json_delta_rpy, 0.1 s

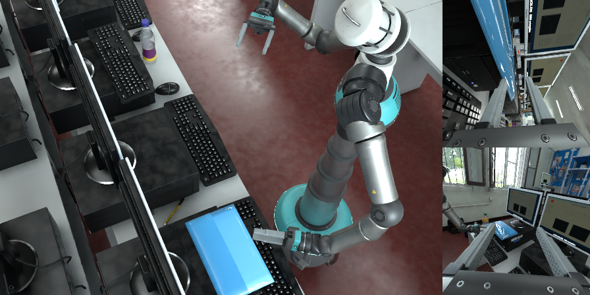R 400 -55 1241, -5 100 -7, 100 5 4, 80. L 193 443 928, 98 19 0, 0 0 100, 36. Camera 120 1099 2374, 17 -54 -83, -94 -34 3

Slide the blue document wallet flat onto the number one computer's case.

{"left": {"position": {"x": 7.4, "y": 8.1, "z": 0.3}}}
